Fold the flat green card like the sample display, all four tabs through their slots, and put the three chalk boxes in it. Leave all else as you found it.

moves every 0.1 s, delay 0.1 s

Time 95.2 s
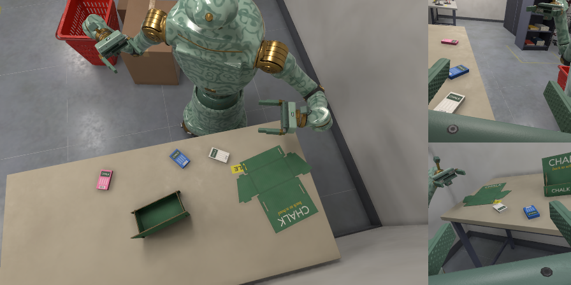C570 R423695403568507427427504432110e405754473 L546704351401507509510510599110e621744400

hold
R500498501 L500497501
R500493501e500492504 L500492501e500494500
R501486502e500483508 L501486501499500500500e501486501
R501479503499500500500e500477510 L501480502e502479502
R501475502e496474508 L500475502e503476500
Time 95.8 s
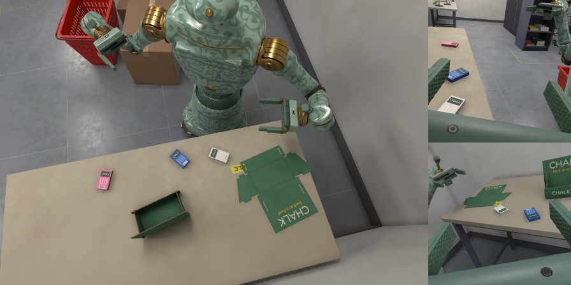C570 R423690403568506427427504432110e405748476 L546698352401507509510511599110e621739400

R500472500e493472505 L500472501e504475498
R500475500e495474505 L500475500e503476499
R500478501e498476505 L500478501e502477501
R500478501e499476506 L500478501e502477502
R500478500e498476506 L500479500e503476502
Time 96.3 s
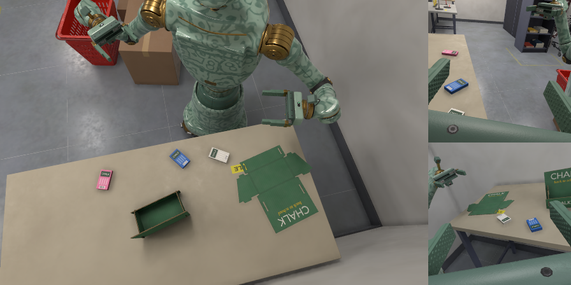C570 R423677404568506427427504432110e403735479 L546685352401507509510511599110e623727399

R500479500e499476506 L500480499e502477502
R500480500e500476506 L500480500e502477502
R500479501e500476505 L500479500e502476502
R500478501e498475505 L500478500e503475502
R500478500e498475505 L500478500e503476502
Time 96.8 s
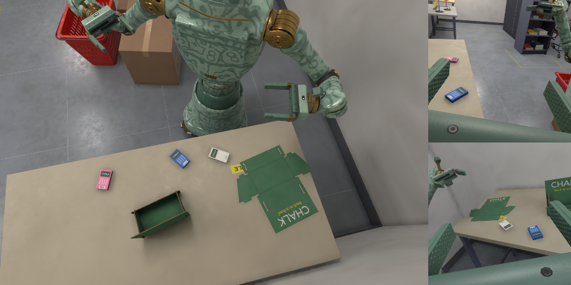C570 R423666404568506427427504432110e402722481 L546674352401507509510511599110e624714400

R500480499e498476505 L500480500e502477502
R500480499e499476505 L500480500e502477501
R499480500e498475506 L500479499e503476501
R499481500e499476506 L500481499e503476502
R500487500e503479508 L500487499e502479505
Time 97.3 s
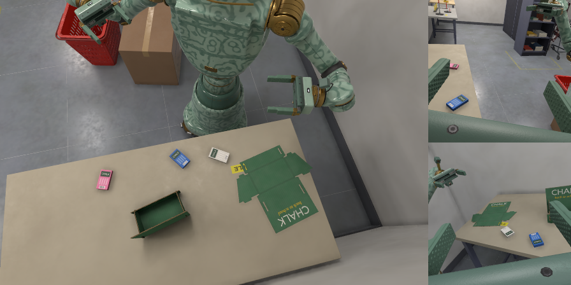C570 R423656403568506427427504432110e401710484 L546664351401507509510511599110e625701400

R500494499501500500500e503487506 L500494500501500500500e501487504
Re501495503 L500499500
hold
hold
hold
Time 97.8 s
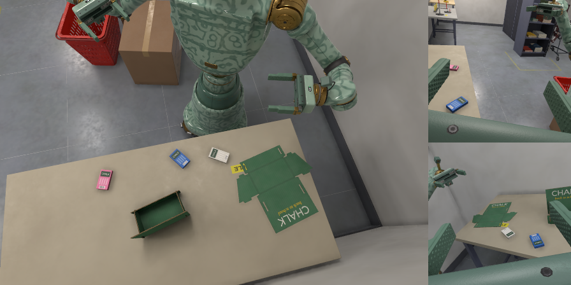C570 R422654403568507427427504432110e402706486 L546663351401507509510510599110e626698401

hold
B501501505
B505505515
B509510529
B513514543
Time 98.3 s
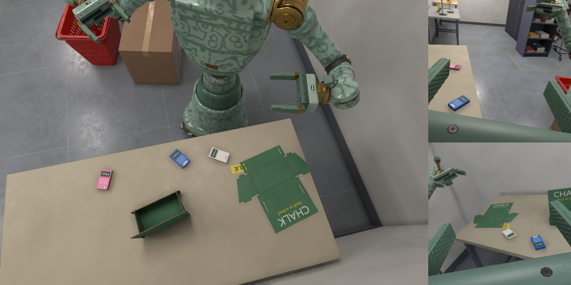C570 R426654397571506430430504429110e402706479 L551662350400507505506510599110e629698404

B516518556
B519521565
B521524572
B522525576
B522526577
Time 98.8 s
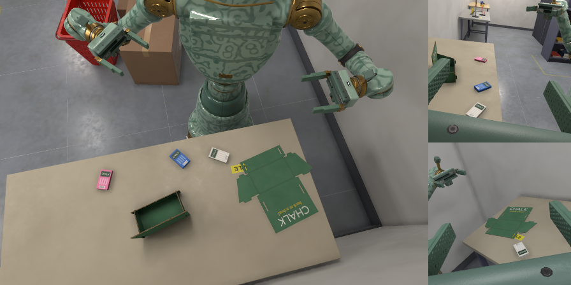C570 R451654365586507449449504414110e408706440 L584662349402507482482510598110e646698420

B522525576
B521524572
B519521564
B516518555
B512513542
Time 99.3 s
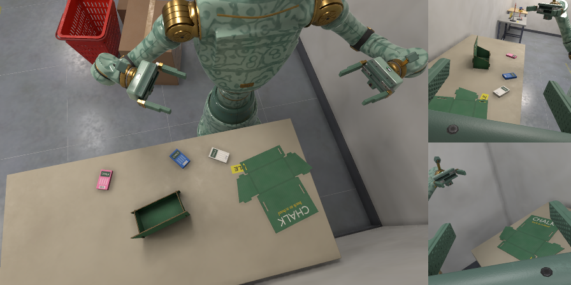C570 R484654339596507472471504404110e424706401 L617663357409507458459510591110e660698440

B508509529
B504505514
hold
hold
hold
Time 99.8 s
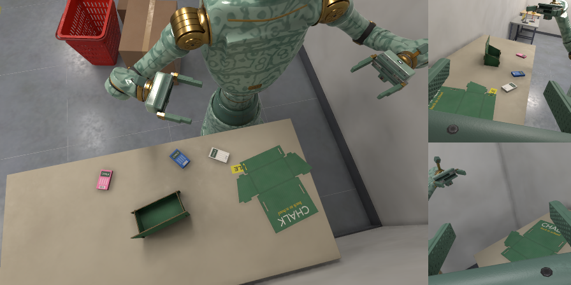C570 R491654335597507477476504403110e429706394 L623662360412507453454510588110e662698445

hold
hold
hold
hold
R498497499500500503500 L499498500500500503500
R496494497501499506500 L499495499501501507500
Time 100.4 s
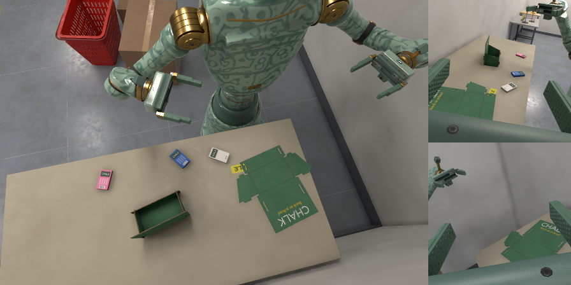C570 R491654335597507477476504403110e428705393 L623662360412506454454510588110e662699445

R492488493502498512500 L498491498501502513500
R491481488502497517500 L498487496501502519500
R497471479503495521500 L499483493502501527500
R507467471505494520500 L502481489504501534500
R520477462505495508500 L506482482506499539500
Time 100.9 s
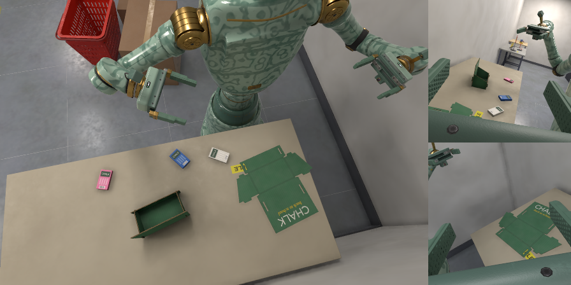C570 R489644328593534484482503402110e412673378 L622656357413478455456491590110e653709440

R529492455503498494479 L509485476509496541500
R528511453502505481500e499483495 L511491470512491541500
R523526456501511472467e504524500 L512499465516486538477
R521537461502517469500 L511512461521482534500
R521542465502521472481 L508523460523480529460
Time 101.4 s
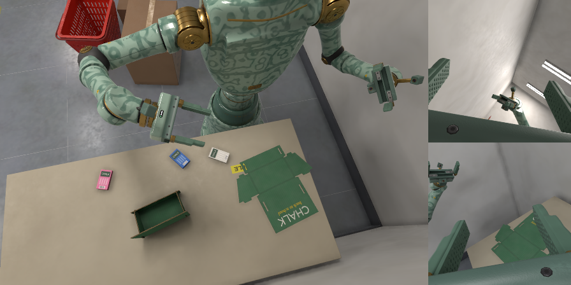C570 R501647306597514480478512403069e412668375 L627652342452440436467445576110e633722437

R521544472503522477500 L504535466524481521460
R519544477504522482500 L498543473523483513460
R518547480506524486478 L493551479524485505460e568453515
R517554482509526488500 L489563483527485497460
R516560486510527492480e507508494 L488573486532485490460
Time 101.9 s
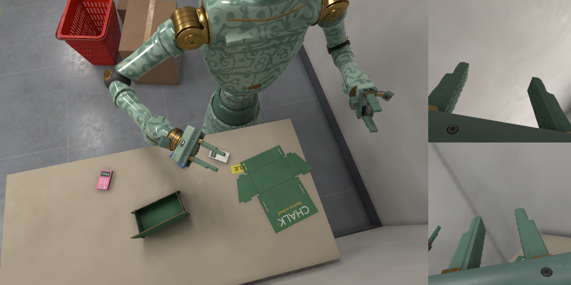C570 R511671292581487443449530419028e420691378 L626673326490466407469412536070e654708444

R513565490512527497500e509504486 L488576490536484484460
R511568492515525505494e515509481 L488574494538486481462
R513570493518523512500 L486571496539489479500
R516571493522520519500 L486566495539491478500
R517569492525516525500 L485560495539493477500
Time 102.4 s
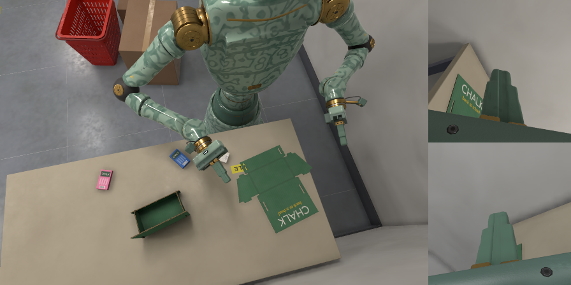C570 R518705286548508413418540458000e430698368 L620710321514527405441425470000e656707427

R517564492527512527500 L485553497538495477500
R515554494526509527500 L486544499535497478500
R512540497523505524500 L489533501530498481500
R509529499520502520500 L491524502525498484500
R505519500515501514500 L493516503519499488500
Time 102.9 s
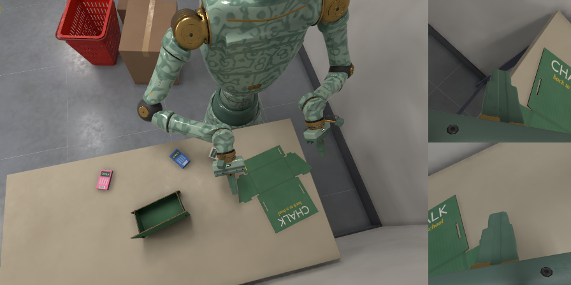C570 R525733283518560422402510485000e451704353 L613734320539566436425482436000e634718407

R503512501510501509500 L496509503512499493500
R502506502506501505500 L498504502506499496500
R501502501
L500500501501500500500
hold
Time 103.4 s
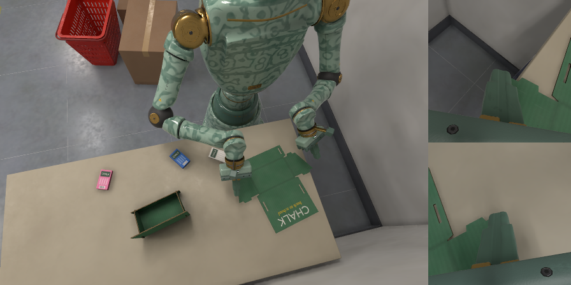C570 R527738283509571430401500487000e456705351 L611738321547571447425500434000e629720404

L500500501500500500500
R500502501 L498501499
R499506500 L495505498500499500500
R499514500500502500500 L489510496500498500500
R499522500500503500500 L481517493500496500500
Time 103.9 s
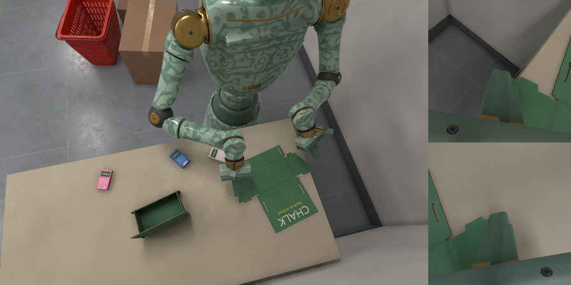C570 R526740282509571430401500488000e456706351 L610739320547571447425500434000e626720403

R500525500500503500500 L479521492499496500500
R500522500 L483521494499497500500
R500517501500501500500 L491517497
R500512501 L496513499
R500508501 L499509500
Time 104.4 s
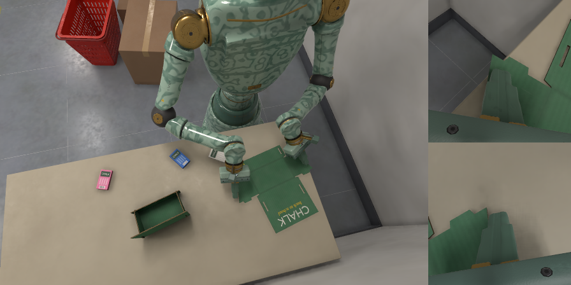C570 R526751282506571430400500491000e458708353 L602749317550571449429500430000e620721400

hold
R500502501500500500500
hold
hold
R499501500501500499500 L504499503501500501500
R498501500501501499500 L510496505
